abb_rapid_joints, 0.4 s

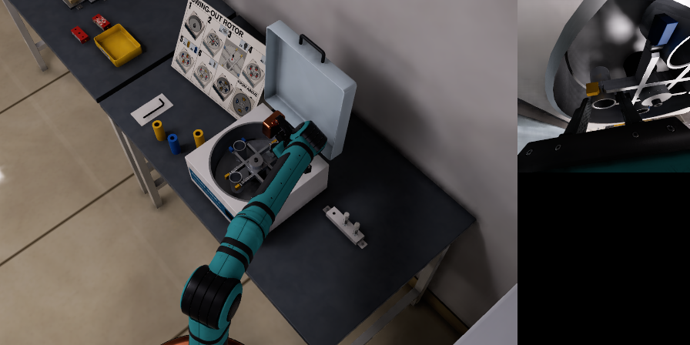R joints -58 12 92 37 68 -84, 352 707 136, -38 45 -81, -77 -64 0, 47. Base. Camera 286 -316 1709, 0 51 -86, 99 -9 -5
MoveAbsJ [-58.3,12.0,92.3,36.9,67.6,-83.7], vmax, fine, tool0;
g_MoveTo 47.0;
Set_base [0.0,0.0,0.0];

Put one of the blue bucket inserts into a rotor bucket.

MoveAbsJ [-58.3,11.9,91.7,36.7,68.0,-82.8], vmax, fine, tool0;
g_MoveTo 49.8;
Set_base [0.0,0.1,0.0];
